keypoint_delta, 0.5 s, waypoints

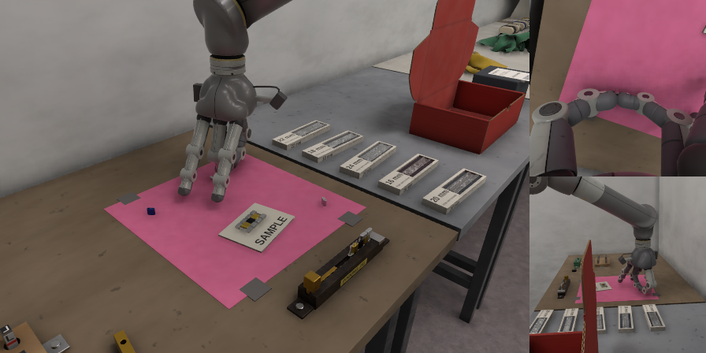R -65 370 690, -2 100 -5, -33 -6 -94, 0, tips 0 -12 158, 30 121 161, 0 9 160, -30 120 162. Base. Camera 379, 0 49 87, 100 0 0

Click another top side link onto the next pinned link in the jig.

R500464500499499500499499500t500510494i500486510m500483490r500490507 B500500500
